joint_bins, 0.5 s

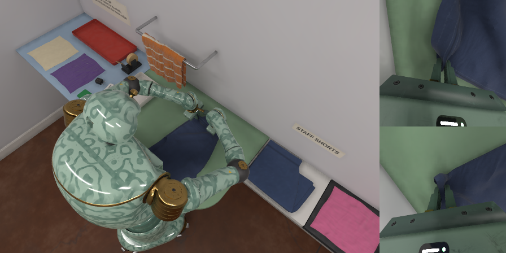R joints 72 24 -82 83 80 -88 -1, 561 -97 28, 27 5 -96, -96 3 -27, 12. L joints 75 16 -88 80 79 -86 2, 556 42 29, 29 -6 -96, -96 2 -29, 9. Torso joints 318. Base. Camera -10 -400 1129, 38 34 -86, 66 -75 -1

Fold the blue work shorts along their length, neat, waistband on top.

135 111 134 84 176 106 115 15 132 112 136 86 172 113 89 13 128 128 128 128
